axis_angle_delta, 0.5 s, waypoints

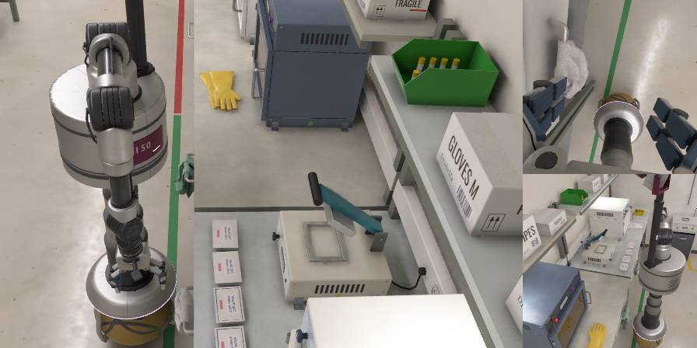R 386 -238 897, 8 7 -99, -71 -69 -10, 116. Camera 1220 -853 2261, -44 60 -67, 76 64 8

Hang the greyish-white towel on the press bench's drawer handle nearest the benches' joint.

position: -0.8 -0.1 6.8; rotation: -0.66 0.75 0.00 5.6; gripper: 12.0
